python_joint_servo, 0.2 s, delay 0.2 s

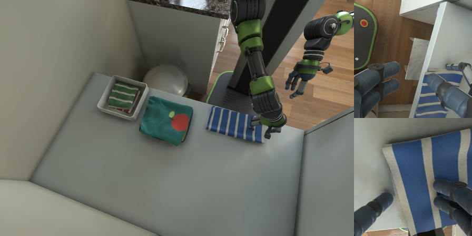R joints -34 15 66 37 -65 107, 461 100 17, 0 -2 -100, 9 -100 3, 49, tips 0 -33 145, 12 33 147, -12 33 147. L joints -49 -37 127 -53 -68 -105, 305 140 134, 27 6 -96, 93 24 28, 32, tips 0 25 146, 12 -24 147, -12 -24 147. Torso joints 767. Base. Camera 847 -91 831, -32 -20 -93, -43 90 -5
right.servo_j([-0.586, 0.255, 1.150, 0.649, -1.134, 1.864])
right.gripper.move(0.049)
right.move_thumb(0.000, -0.033, 0.145)
right.move_index(0.012, 0.033, 0.147)
right.move_middle(-0.012, 0.033, 0.147)
left.servo_j([-0.857, -0.639, 2.212, -0.928, -1.186, -1.841])
left.gripper.move(0.032)
left.move_thumb(0.000, 0.025, 0.146)
left.move_index(0.012, -0.024, 0.147)
left.move_middle(-0.012, -0.024, 0.147)
torso.move(0.767)
base.move(0.000, 0.000, 0.000)

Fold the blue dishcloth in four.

right.servo_j([-0.584, 0.259, 1.137, 0.642, -1.135, 1.863])
right.gripper.move(0.023)
right.move_thumb(0.000, -0.016, 0.141)
right.move_index(0.012, 0.019, 0.144)
right.move_middle(-0.012, 0.019, 0.144)
left.servo_j([-0.856, -0.639, 2.213, -0.928, -1.186, -1.842])
left.move_index(0.012, -0.023, 0.147)
left.move_middle(-0.012, -0.024, 0.146)
